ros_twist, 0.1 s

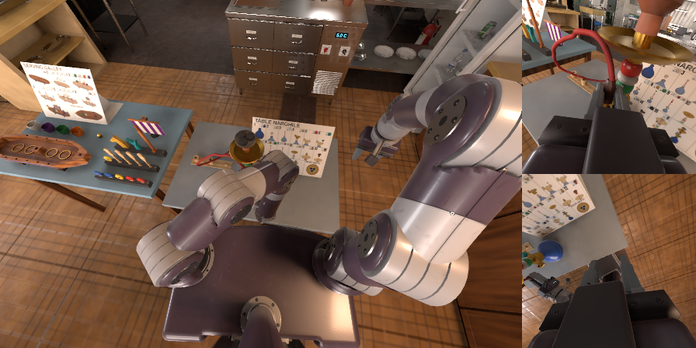R 381 -317 478, 13 -5 -99, -37 -93 0, 40. L 436 92 255, 88 44 -20, 45 -90 -1, 21. Base. Camera 8 1 1012, 49 2 -87, 4 -100 0

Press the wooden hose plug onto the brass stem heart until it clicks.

right_twist: {linear: {x: 0.003, y: -0.001, z: -0.001}, angular: {x: 0.00, y: 0.00, z: 0.00}}
right_gripper: {position: 0.040}
left_twist: {linear: {x: 0.042, y: -0.069, z: -0.007}, angular: {x: 0.00, y: 0.00, z: 0.00}}
left_gripper: {position: 0.001}
cmd_vel: {linear: {x: 0.000, y: 0.000}, angular: {z: 0.00}}
